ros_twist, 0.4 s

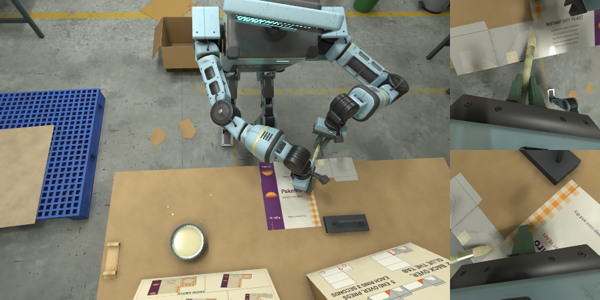R 670 138 777, 26 46 -85, 88 -48 1, 0. L 504 199 814, 24 -10 -97, -40 -92 0, 14. Base. Camera 918 -244 1679, -43 6 -90, 6 100 4

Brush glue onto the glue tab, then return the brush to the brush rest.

right_twist: {linear: {x: 0.000, y: 0.000, z: 0.000}, angular: {x: 0.00, y: 0.00, z: 0.00}}
right_gripper: {position: 0.000}
left_twist: {linear: {x: -0.073, y: -0.001, z: -0.001}, angular: {x: 0.00, y: 0.00, z: 0.00}}
left_gripper: {position: 0.000}
cmd_vel: {linear: {x: 0.000, y: 0.000}, angular: {z: 0.000}}
